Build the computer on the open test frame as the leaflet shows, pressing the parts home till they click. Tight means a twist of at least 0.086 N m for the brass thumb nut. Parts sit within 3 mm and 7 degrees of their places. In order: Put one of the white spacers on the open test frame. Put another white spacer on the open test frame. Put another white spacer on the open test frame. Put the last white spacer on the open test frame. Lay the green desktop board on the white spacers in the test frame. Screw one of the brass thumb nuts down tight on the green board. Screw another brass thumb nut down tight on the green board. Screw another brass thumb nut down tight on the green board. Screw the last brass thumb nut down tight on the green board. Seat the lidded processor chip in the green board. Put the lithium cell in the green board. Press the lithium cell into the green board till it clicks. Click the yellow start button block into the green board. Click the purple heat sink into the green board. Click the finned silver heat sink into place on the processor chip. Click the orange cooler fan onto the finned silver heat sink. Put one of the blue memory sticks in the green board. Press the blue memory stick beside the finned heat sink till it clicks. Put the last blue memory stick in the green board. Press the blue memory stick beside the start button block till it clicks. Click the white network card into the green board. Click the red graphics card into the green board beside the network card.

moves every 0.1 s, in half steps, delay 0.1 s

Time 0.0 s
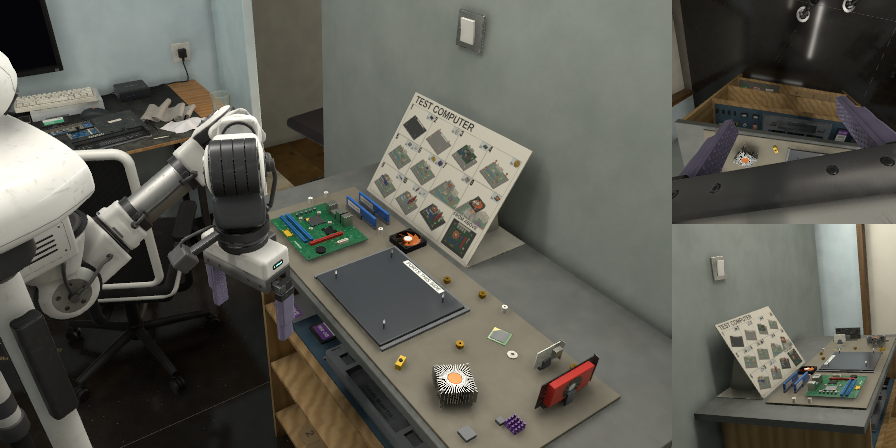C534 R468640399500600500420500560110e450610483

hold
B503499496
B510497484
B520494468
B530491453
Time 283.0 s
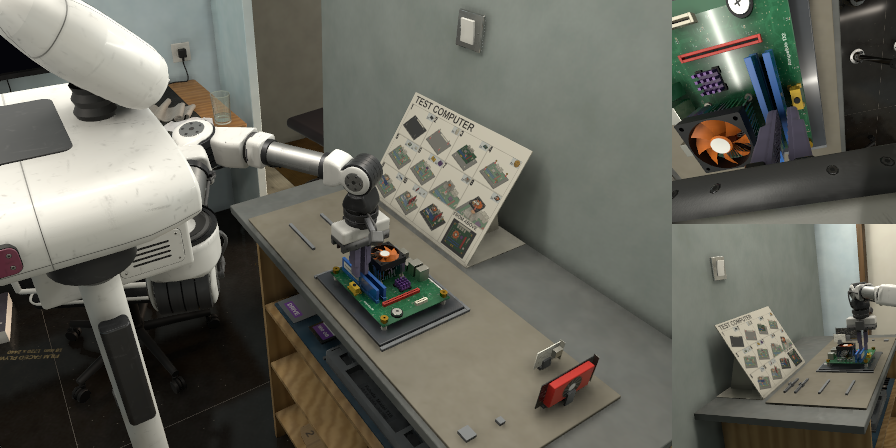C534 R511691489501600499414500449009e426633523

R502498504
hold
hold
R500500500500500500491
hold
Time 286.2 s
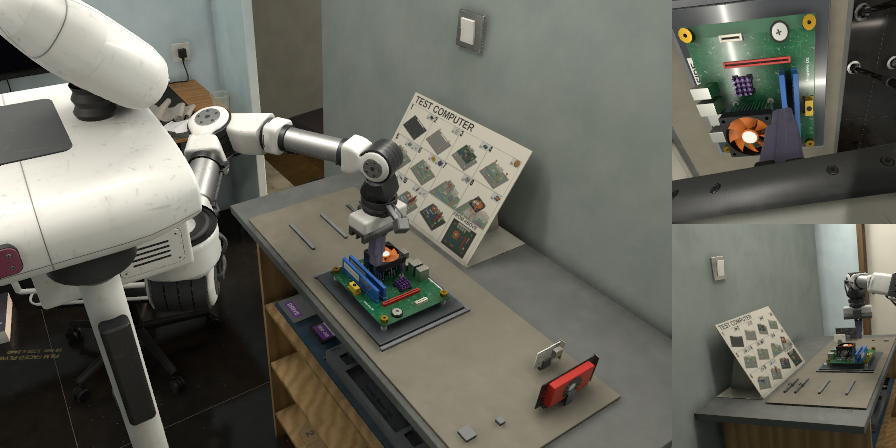C534 R521681483500600500425500434000e439625522

R608494434501442498500
R608496434500442497500e619492462
R608498434500442497500e616518463
R608502437500442497500e614518453
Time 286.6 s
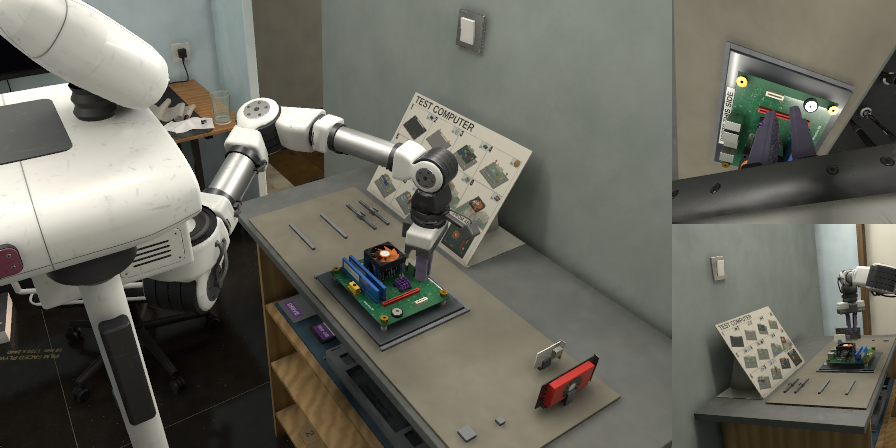C534 R543679469500600500458500409014e465619515

R608504437501442498500
R607504436501442498500
R608506434501442498500
R608512437500442497500
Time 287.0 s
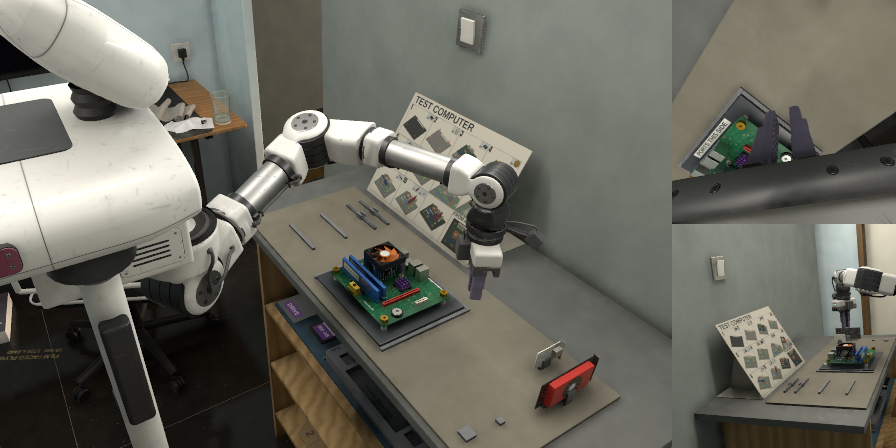C534 R565679456499600500499500400014e488621503

R606518437500444497500
R596526443501448498500
R583534450501456498500
R557538468500470497500
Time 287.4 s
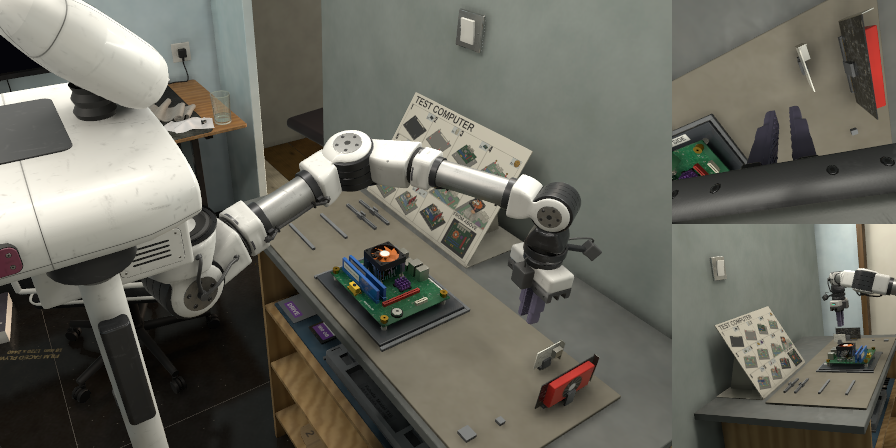C534 R587682442499600500538500407014e507624484

R531536486500484497500
R511524498
R503510500500498500500
hold
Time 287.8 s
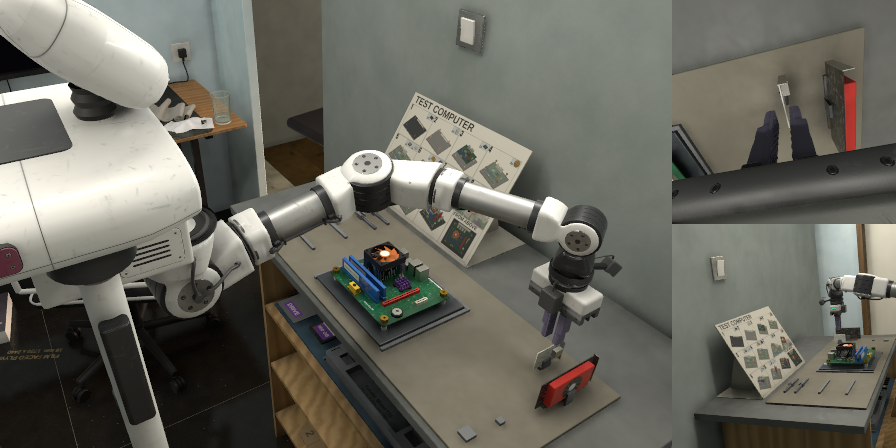C534 R595689437500600500551500414014e513629477

hold
R499516502500502500500
R497532500
R498538499
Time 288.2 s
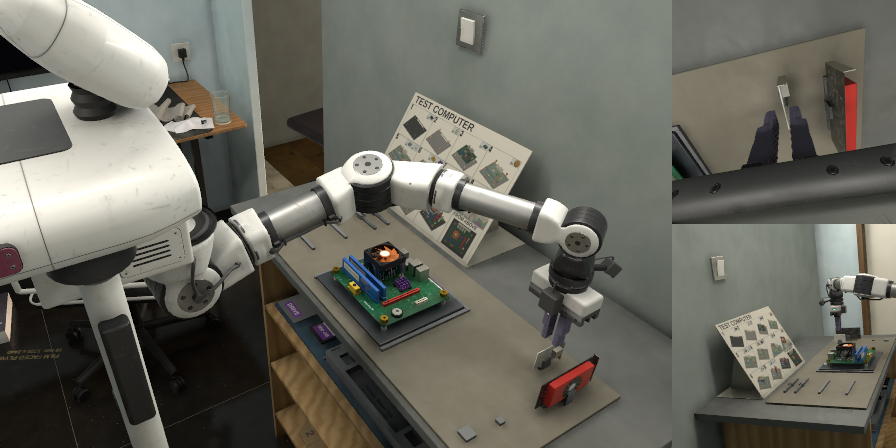C534 R595690437500600500551500414014e513629477

R500530500
R500518500
hold
hold
